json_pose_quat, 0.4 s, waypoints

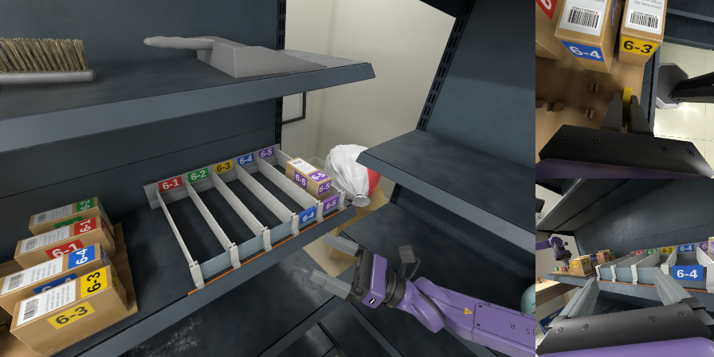R 472 -119 967, 40 90 15, 91 -41 1, 94. L 291 481 952, 26 -42 -87, -85 -53 0, 15. Base. Head 0 34. Camera 139 0 1399, 82 0 -57, 0 -100 0
{"right": {"position": [0.472, -0.119, 0.967], "rotation": [0.411, -0.546, -0.356, -0.638], "gripper": 0.094}, "left": {"position": [0.291, 0.481, 0.952], "rotation": [0.125, 0.846, -0.467, 0.226], "gripper": 0.015}, "base": [0.000, 0.000, 0.000], "head": [0.001, 0.602]}

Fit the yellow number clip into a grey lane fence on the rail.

{"right": {"position": [0.473, -0.119, 0.967]}, "left": {"position": [0.266, 0.444, 1.001], "rotation": [0.147, 0.820, -0.504, 0.229], "gripper": 0.010}}
